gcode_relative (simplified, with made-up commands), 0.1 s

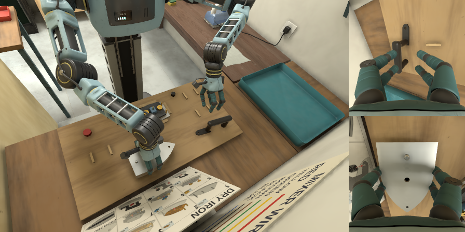R 599 -154 866, 1 0 -100, -100 0 -1, 93, tips 19 -54 131, 19 55 132, -19 54 132, -19 -54 132. L 534 171 933, 43 -6 -90, -89 12 -44, 38, tips 19 27 131, 19 -27 131, -19 -27 131, -19 27 131. Base. Camera 803 -249 1507, -42 36 -83, 49 86 13

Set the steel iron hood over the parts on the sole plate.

T1 G91 G1 X-0.3 Y0.0 Z1.0 A0.0 B0.0 C0.0 S78.3
T2 G91 G1 X0.0 Y0.0 Z0.0 A0.0 B0.0 C0.0 S37.9
